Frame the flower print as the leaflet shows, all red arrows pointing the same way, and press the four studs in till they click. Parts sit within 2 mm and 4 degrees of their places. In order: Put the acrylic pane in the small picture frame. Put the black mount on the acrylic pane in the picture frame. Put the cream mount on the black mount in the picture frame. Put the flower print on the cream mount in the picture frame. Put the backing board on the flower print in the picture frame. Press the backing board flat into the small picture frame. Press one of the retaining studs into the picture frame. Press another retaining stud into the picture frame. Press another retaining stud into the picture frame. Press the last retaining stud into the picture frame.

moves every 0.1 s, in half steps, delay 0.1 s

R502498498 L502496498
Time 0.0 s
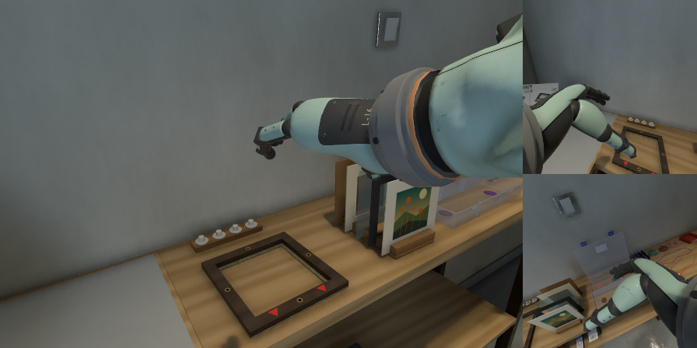C521 R641517398418557500515522596081t513490603i518589604m503590605e736511403 L509525323507563577593524472081t513510603i518411604m503411605e543566246

B499495496
B497482486
B494467474
B492456465
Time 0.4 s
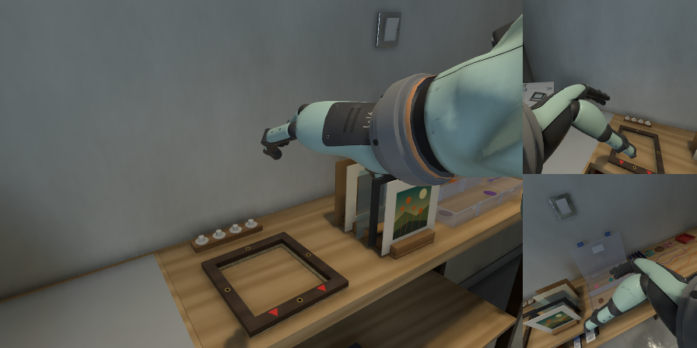C521 R646517399419558502518522596081t513490603i518589604m503590605e742511402 L513526327510563577592523469081t513510603i518411604m503411605e545566248

B491451461
B491453463
B493462470
B496476481
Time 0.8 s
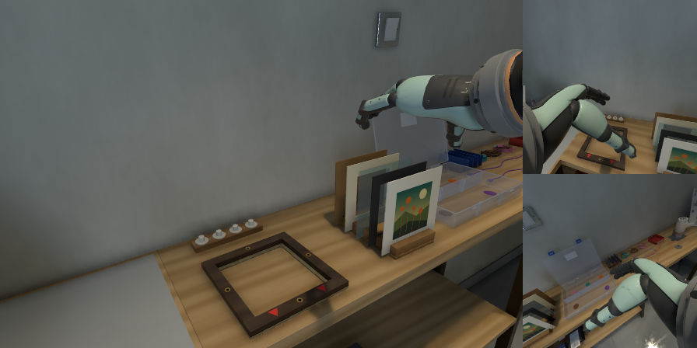C521 R682517400419557511528522593081t513490603i518589604m503590605e773511392 L541524344518564575588524459081t513510603i518411604m503411605e560566261

hold
hold
hold
hold
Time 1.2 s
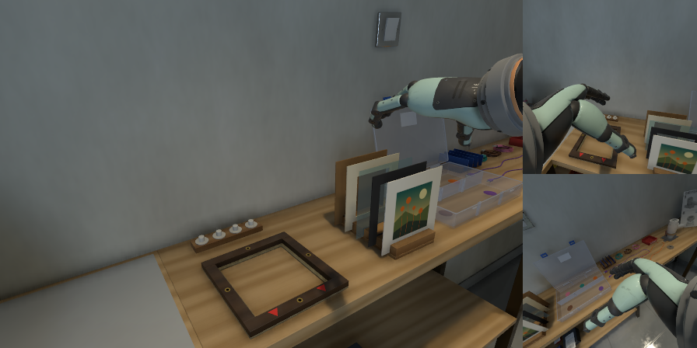C521 R685517400419558513530522593081t513490603i518589604m503590605e781511390 L543526347520563575587523457081t513510603i518411604m503411605e565566265

hold
hold
hold
hold
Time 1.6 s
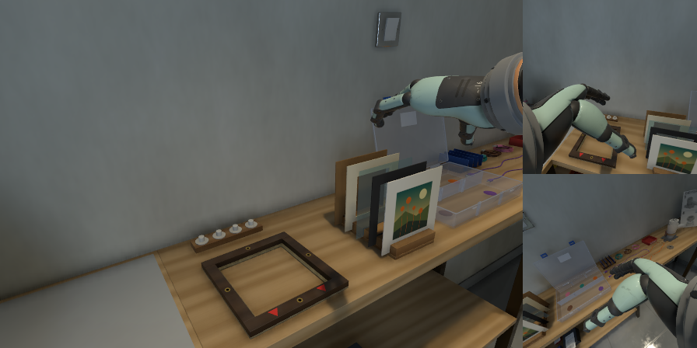C521 R686517400419557513530522593081t513490603i518589604m503590605e781511389 L545525346520563575587524457081t513510603i518411604m503411605e565566265

hold
hold
L508506524496506499500t500496501i500504501m500504500
L513518553494514499500t500490501i500510501m500510500
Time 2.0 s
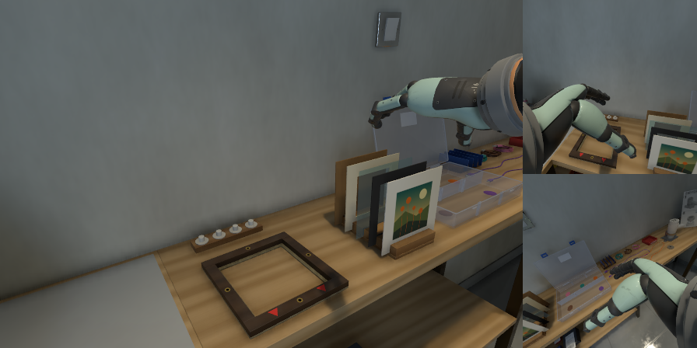C521 R686517400419558513530522593081t513490603i518589604m503590605e781511389 L544525347520564574587523457081t513510603i518411604m503411605e565566265

L517528576490522498500t500489501i500512501m500512500e460494542
L521532591488526498500t500488500i500512500m500512500e452488555
L522534597486528498500t500489500i500511500m500512500e452482557
L522536597486530498500t500489500i500511500m500512500e455476559
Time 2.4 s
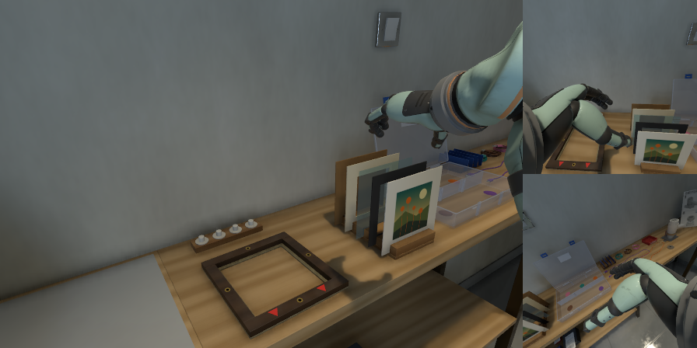C521 R686517400419558513530522593081t513490603i518589604m503590605e781511389 L548533365534569564578517440059t513497605i518426606m503425605e557564273

L522536597486532498500t500487500i500511500m500512500e456474565
L522536597486532498500t500489500i500512500m500512500e457470572
L522538597486528498500t500490500i500513500m500512500e461470572
L521540599488524498500t500490500i500506500m500511500
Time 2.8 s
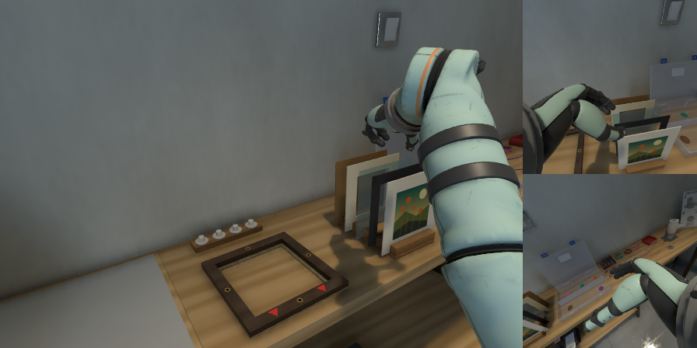C521 R686517399419557513530522593081t513490603i518589604m503590605e781511389 L552540383547574548564509424034t513484605i518438606m504438605e547558287

L522538597492522499500t500491500i500506500m500505500
L523536589494518499500t500496500m500503500
L518530570496512501500i500503499
L514522549498506502500t500498500
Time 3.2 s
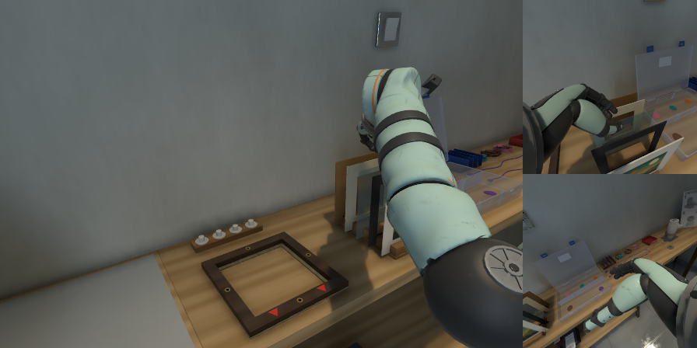C521 R686517400419558513531522593081t513490603i518589604m503590605e781511389 L557551407556576532549500413015t513475605i518448606m504447606e541550303

L508510526500502500500
hold
L502496498
hold
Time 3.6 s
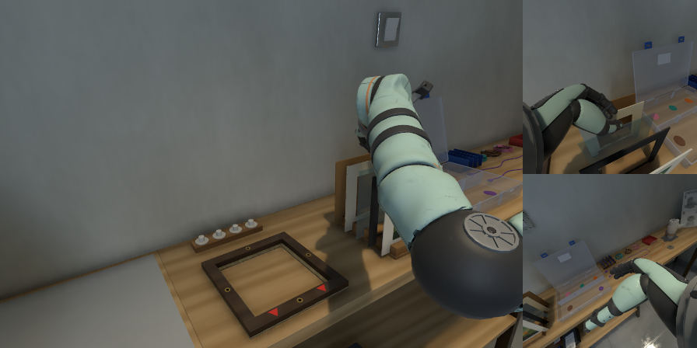C521 R686517400419558513530522593081t513490603i518589604m503590605e781511389 L559554412557577530547500412012t513473605i518448605m504448606e540546308

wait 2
L503496496
L505494497
L505494497
hold
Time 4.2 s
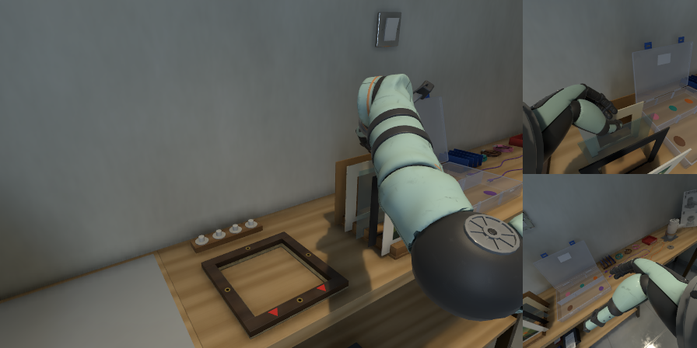C521 R686517400419558513530522593081t513490603i518589604m503590605e781511389 L559553411557577531547500412012t513473605i518448605m504448606e540546308

hold
L506514501
L511530504
L512530502
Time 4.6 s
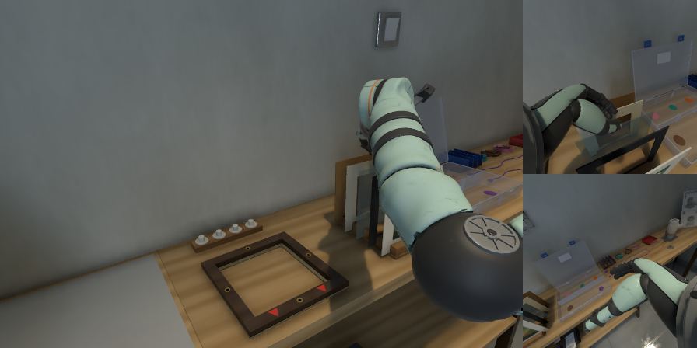C521 R686517400419558513530522593081t513490603i518589604m503590605e781511389 L560556412557577531547500412012t513473605i518448605m504448606e540546308

L508526501
L508524499
L508520499
L504510499
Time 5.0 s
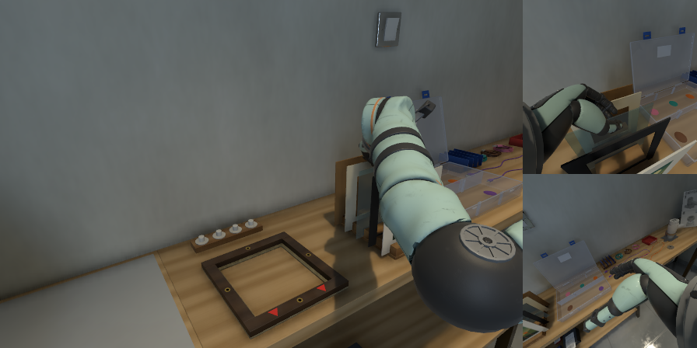C521 R686517400419558513530522593081t513490603i518589604m503590605e781511389 L561562413557577531547500412012t513473605i518448605m504448606e540548307

L502502498500502500500
hold
Lt500496500i500501501m500503500
Lt500494500i500503501m500505500
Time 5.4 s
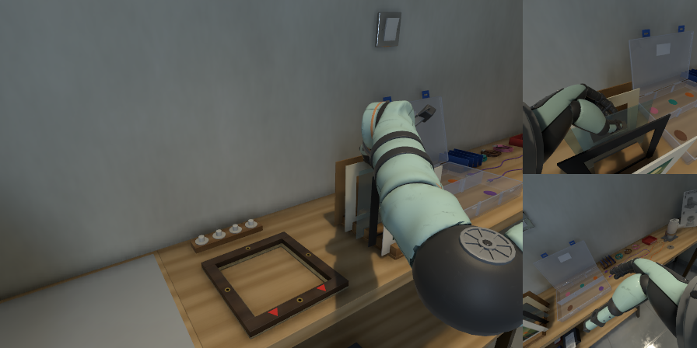C521 R686517400419557513530522593081t513490603i518589604m503590605e781511389 L562563413557577530547500412012t513473605i518448605m504448605e540549307

Lt500494500i500504500m500506500
Lt500494500i500507500m500506500
Lt500495500i500506500m500506500
Lt500499499i500506499m500501499
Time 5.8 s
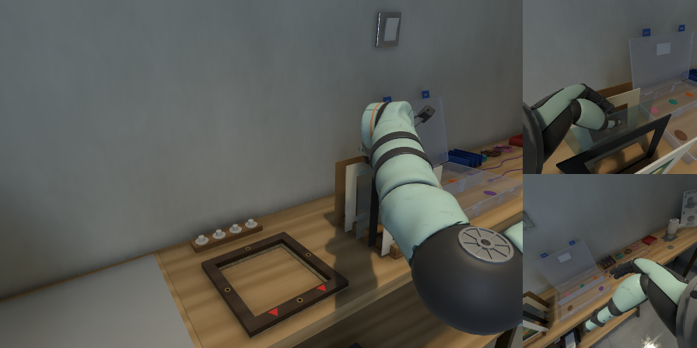C521 R686517400419558513530522593081t513490603i518589604m503590605e781511389 L562564413557577530547500412000t513467605i518453606m504454606e540549307

Lt500493497i500503498m500502498
Lt501487495i499505497m500503497
Lt502483494i499507497m500505498
Lt502485495i499508497
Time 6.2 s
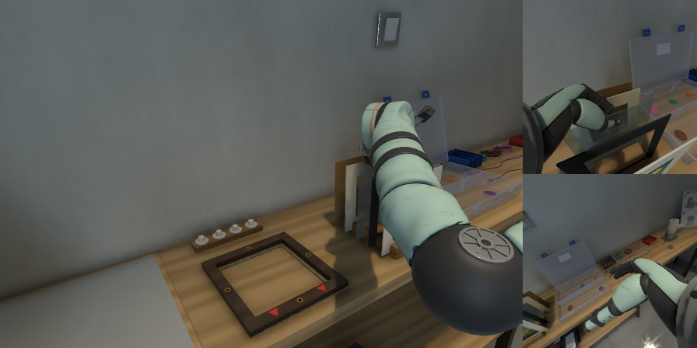C521 R686517400419558513530522593081t513490603i518589604m503590605e781511389 L562564413557577530547500412000t513465605i518455605m503455605e540549307

Lt501487495
Lm501506497
hold
L502492498
L502474498
L499454496
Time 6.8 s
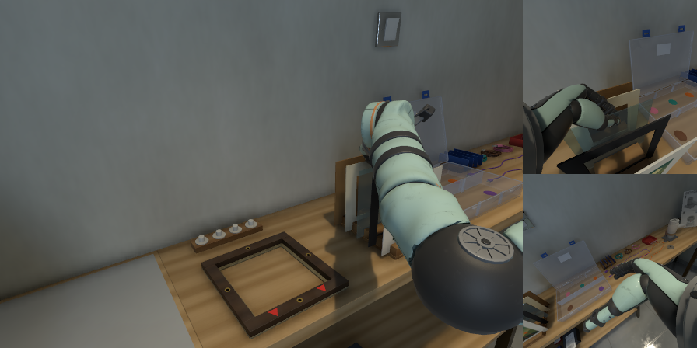C521 R686517400419558513530522593081t513490603i518589604m503590605e781511389 L561563413557577530547500412000t513465605i517455605m504455605e540549307

L478452484
L456458472
L434468462
L422474456500498500500
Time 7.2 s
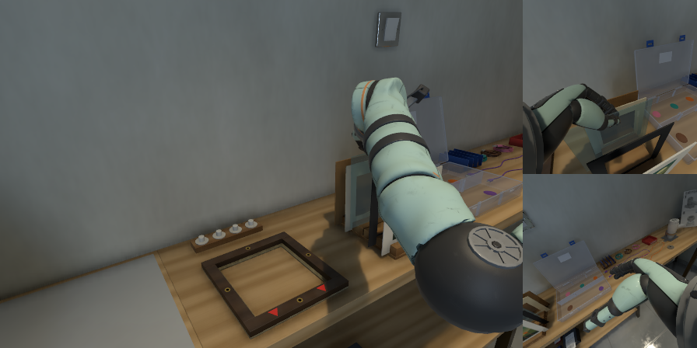C521 R686517400419557513530522593081t513490603i518589604m503590605e781511389 L554554409557577530547500412000t513465605i517455605m504455605e540548306

L417480451502496502500
L418486449504494503500
L420492445505492505500
L421496442507488507500
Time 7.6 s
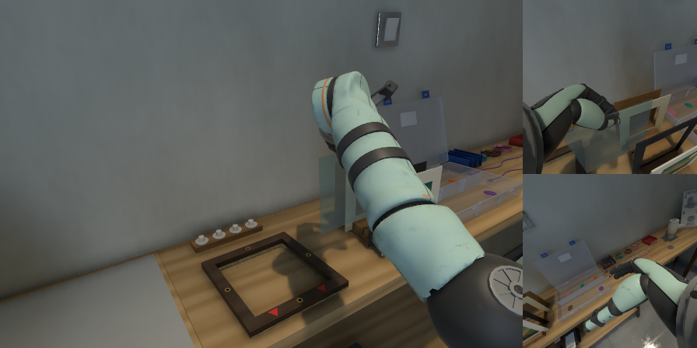C521 R686517400419558513530522593081t513490603i518589604m503590605e781511389 L536551398555576534550503413000t513465605i517455605m504455605e541553301

L423502440510482510500
L423508440512480510500
L420512445512480510500
L416516455512478510500
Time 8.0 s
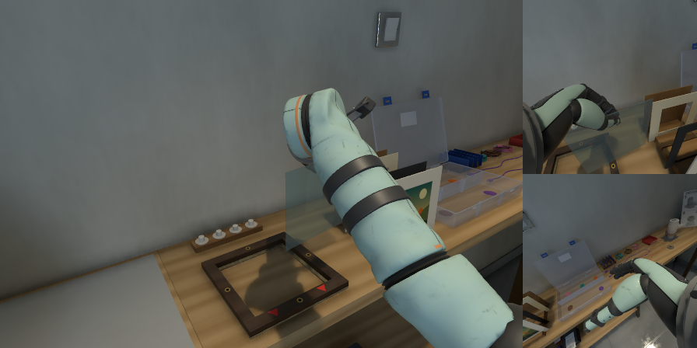C521 R686517400419557513530522593081t513490603i518589604m503590605e781511389 L518552386545576547560513421000t513465605i517455605m504455605e545561295

L414518471510480510500
L417518486509484508500e499524528
L434516497505490507500e496514532
L453512502503494505500
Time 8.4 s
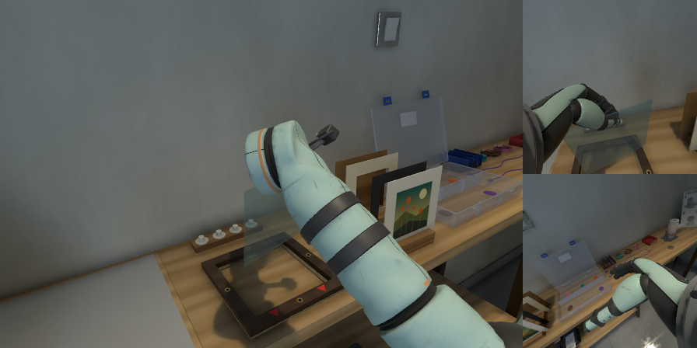C521 R686517400419557513530522593081t513490603i518589604m503590605e781511389 L500557381535574557568522430000t513465605i517455605m504455605e546567296

L477504502502496502500
hold
hold
hold
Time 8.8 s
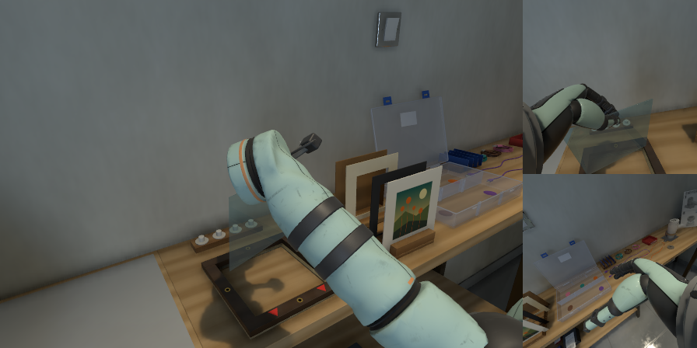C521 R686517400419558513530522593081t513490603i518589604m503590605e781511389 L495558382532574559569524432000t513465605i517455605m504455605e545567299

L498506502502498502500
L493516505501498504500
L495518503
L498516500
